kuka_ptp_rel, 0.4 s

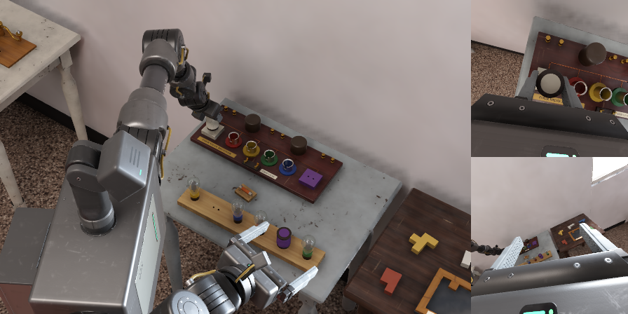R joints 137 45 -83 144 -49 -12 -14, 407 -63 720, 60 73 -32, 74 -66 -12, 110. L joints -9 90 -75 72 8 -8 -29, 162 849 101, 23 43 -88, 88 -48 0, 42. Torso joints 915. Base. Camera 388 -764 1798, -6 65 -76, 100 8 -1

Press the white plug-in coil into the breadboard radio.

L: PTP_REL {A1 0.23, A2 -1.35, A3 0.28, A4 -1.56, A5 -0.32, A6 0.32, A7 -0.47}
L: GRIP(35.5)
